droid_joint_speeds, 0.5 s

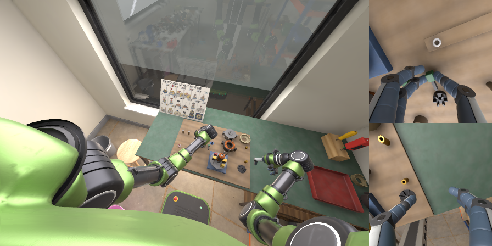R joints 33 6 98 40 -111 85, 454 -387 109, -1 -3 -100, -26 -96 3, 72, tips 0 -37 146, 12 44 148, -12 61 146. L joints -29 17 73 -33 -91 -86, 530 25 38, -4 -11 -99, 42 90 -11, 13, tips 0 14 147, 12 -20 146, -12 -13 149. Torso joints 767. Base. Camera 103 19 912, 54 17 -82, 29 -96 0

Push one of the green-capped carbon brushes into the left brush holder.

[0.00, 0.00, 0.00, 0.00, 0.00, 0.00, 0.64, 0.000, 0.017, -0.001, 0.000, -0.036, -0.002, 0.000, 0.000, 0.000, 0.00, 0.00, 0.00, 0.00, 0.00, 0.00, 1.00, 0.000, 0.000, 0.000, 0.000, 0.000, 0.000, 0.000, 0.000, 0.000, 0.000, 0.000, 0.000, 0.000]
